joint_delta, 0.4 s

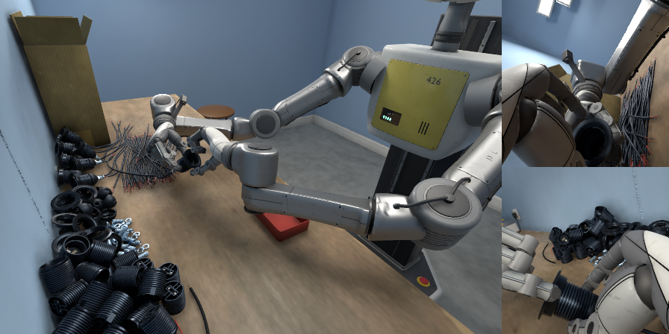R joints 55 18 45 41 -130 102 151, 747 -228 81, -32 76 -56, 86 48 16, 17, tips 15 26 133, 17 71 135, 7 48 68, -11 46 60. L joints 66 19 -63 64 -37 22 71, 723 -204 108, 48 -61 -63, 21 78 -59, 44, tips 12 -9 134, 16 -92 136, 7 -47 80, -11 -43 71. Torso joints 546. Camera 934 392 455, -47 -72 -51, -85 53 4

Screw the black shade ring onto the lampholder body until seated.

R500500500500500500500485t500539484i506460480r500499500 L497500502505499492501495t501496500i500505500m500500501r500500501
